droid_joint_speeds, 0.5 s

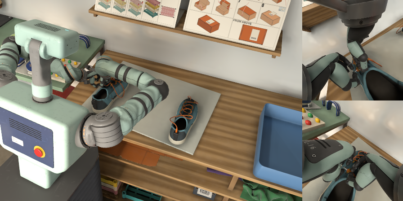R joints 92 35 -73 103 85 -91 120, 506 45 104, -21 21 -96, 98 3 -20, 0, tips 15 30 91, 16 45 92, 5 37 53. L joints 84 60 -83 129 42 -78 136, 508 66 103, 21 -35 -91, -98 -1 -22, 5, tips 15 -27 91, 15 -52 91, 5 -36 62. Torso joints 166. Base. Camera -445 -619 1123, 66 28 -70, 43 -90 5

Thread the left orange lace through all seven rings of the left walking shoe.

[0.00, 0.00, 0.00, 0.00, 0.00, 0.00, 0.00, 1.00, 0.000, 0.000, 0.000, 0.000, 0.000, 0.000, 0.000, 0.000, 0.000, 0.00, 0.00, 0.00, 0.00, 0.00, 0.00, 0.00, 1.00, 0.000, 0.001, 0.000, 0.002, 0.014, 0.000, 0.000, 0.000, 0.000, 0.000, 0.000, 0.000, 0.000]
